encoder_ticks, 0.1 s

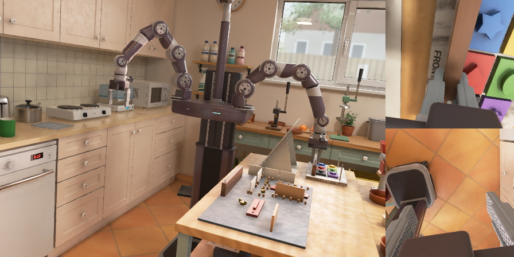R joints 43 18 14 110 0 38 -43, 323 -434 262, 0 0 -100, 0 -100 0, 94. L joints 101 44 35 77 0 24 79, -19 596 65, 0 1 -100, -1 100 1, 17. Torso joints 866. Base. Camera 1843 592 486, -92 -35 -18, -37 92 10
2537,2255,2202,3299,2047,2484,1560,94,3199,2546,2446,2925,2053,2318,2948,17,866,0,0,2048

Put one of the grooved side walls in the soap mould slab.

2537,2256,2202,3298,2047,2484,1560,94,3198,2544,2447,2928,2051,2316,2950,32,867,0,0,2048
